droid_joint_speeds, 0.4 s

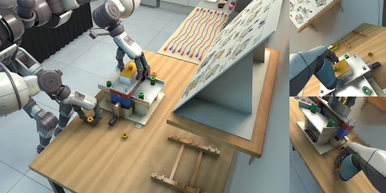R joints 136 70 -109 137 56 -56 54, 597 -199 820, 0 0 -100, 92 40 1, 16, tips 22 41 152, 34 78 154, 8 77 154. L joints 142 34 -94 118 68 -85 85, 701 -3 978, -1 0 -100, -100 0 1, 60, tips 22 -17 153, 34 -98 155, 9 -98 155. Torso joints 284. Base. Camera 1121 -715 1607, -32 65 -68, 89 45 1

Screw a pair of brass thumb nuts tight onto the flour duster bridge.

[0.00, 0.00, 0.00, 0.00, 0.00, 0.00, 0.00, 0.99, 0.000, 0.000, 0.000, 0.000, 0.000, 0.000, 0.000, 0.000, 0.000, 0.01, 0.00, 0.01, -0.01, 0.02, -0.01, -0.01, 0.41, 0.000, 0.003, 0.000, 0.000, -0.003, 0.000, 0.000, -0.003, 0.000, 0.000, 0.000, 0.000, 0.000]
